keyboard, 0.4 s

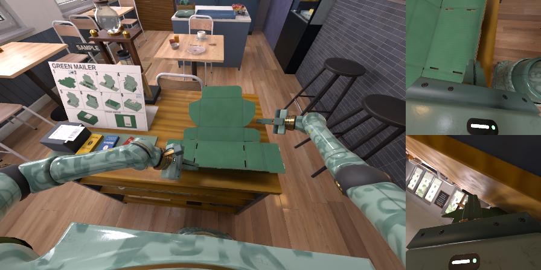R 286 504 473, -78 42 47, -9 66 -75, 0. L -31 478 214, 72 68 12, -8 25 -96, 3. Base. Head 6 53. Camera 1345, 0 80 61, 100 0 0

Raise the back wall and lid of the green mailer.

R> a63 r2 w9 k1 e1 j1 L> r1 x3
